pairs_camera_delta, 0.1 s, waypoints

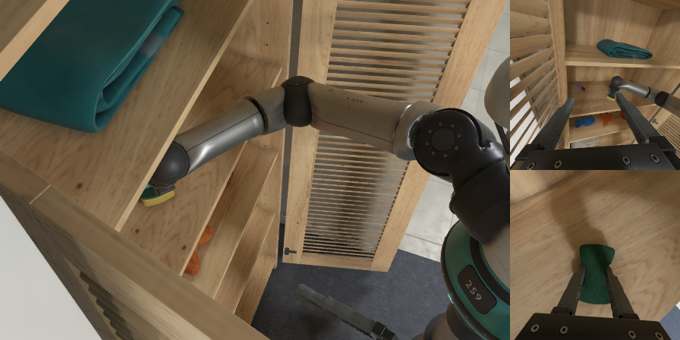R -207 18 1138, -29 13 95, 88 -37 31, 36. L 32 174 629, -74 -33 58, 56 -79 26, 80. Camera 969, -1 -56 -83

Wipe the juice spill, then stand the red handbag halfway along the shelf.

R: position x=+52 y=-29 z=+21 rotation rx=+0.1 ry=+0.0 rz=+0.1 grip=-3 | L: position x=+0 y=-1 z=+1
